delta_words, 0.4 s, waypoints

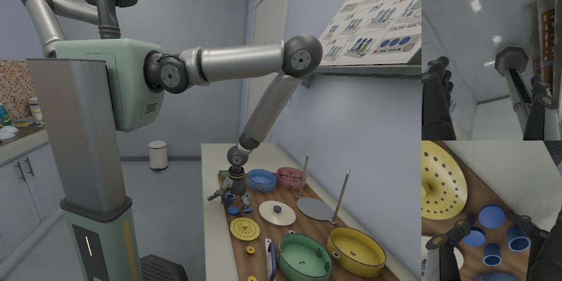R 101 522 625, -1 100 1, -80 -1 60, 53, tips 0 -36 145, 23 103 129, 0 34 147, -23 103 129. L -543 64 1180, 0 100 0, 94 0 -34, 126, tips 0 76 145, 23 -74 147, 0 -74 147, -23 -74 147. Base. Camera 1367, 1 35 94, 100 -2 0

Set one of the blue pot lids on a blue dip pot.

R right 0 tipaway 0 close 10t500506500i500500499m500493500r500500500 L right 0 tipaway 0 B500500500
